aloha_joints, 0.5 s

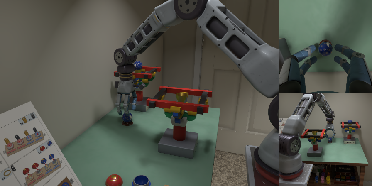R joints 20 44 84 0 52 -110, 909 -219 852, 0 0 -100, 0 100 0, 50, tips 18 -33 146, 18 32 146, -18 32 146, -18 -33 146. Torso joints 345. Base. Camera 494 672 1263, 35 -88 -32, -93 -36 -2
[0.348, 0.765, 1.470, 0.002, 0.905, -1.919, 0.39, 0.018, -0.033, 0.146, 0.018, 0.032, 0.146, -0.018, 0.032, 0.146, -0.018, -0.033, 0.146, 0.345, 0.000, 0.000, 0.000]

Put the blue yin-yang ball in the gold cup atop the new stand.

[0.347, 0.811, 1.484, 0.003, 0.844, -1.919, 0.39, 0.019, -0.032, 0.146, 0.018, 0.033, 0.146, -0.018, 0.033, 0.146, -0.018, -0.033, 0.147, 0.345, 0.000, 0.000, 0.000]
